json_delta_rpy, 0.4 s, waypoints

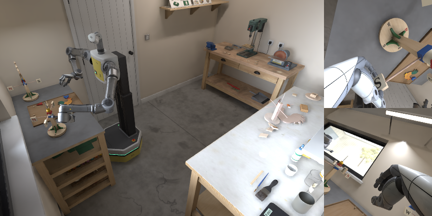R 436 -227 1092, 75 30 -59, 56 17 81, 23, tips 15 31 134, 25 70 135, 7 71 135, -11 43 71. L 541 239 1044, -46 -89 1, 5 -1 100, 24, tips 15 -23 122, 17 -78 123, 7 -48 68, -11 -46 60. Base. Camera 796 1778 2081, -53 -61 -59, -76 65 0

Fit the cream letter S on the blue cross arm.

{"right": {"position": {"x": -0.2, "y": 0.1, "z": 0.1}, "rotation": {"roll": -0.1, "pitch": 0.0, "yaw": 0.0}, "thumb": {"thumb_x": 0.4, "thumb_y": 0.0, "thumb_z": 0.1}, "index": {"index_x": -0.2, "index_y": 0.7, "index_z": 0.5}, "middle": {"middle_x": 0.0, "middle_y": 0.2, "middle_z": 0.2}, "ring": {"ring_x": 0.0, "ring_y": 0.2, "ring_z": -0.6}}, "left": {"position": {"x": 2.6, "y": -2.1, "z": -0.7}, "rotation": {"roll": -0.2, "pitch": -0.2, "yaw": 0.0}, "grip": 0.09, "thumb": {"thumb_x": -0.1, "thumb_y": -6.2, "thumb_z": -1.1}, "index": {"index_x": 0.7, "index_y": 6.7, "index_z": -1.1}, "middle": {"middle_x": 0.0, "middle_y": 0.0, "middle_z": -0.1}, "ring": {"ring_x": 0.0, "ring_y": -0.1, "ring_z": 0.0}}}
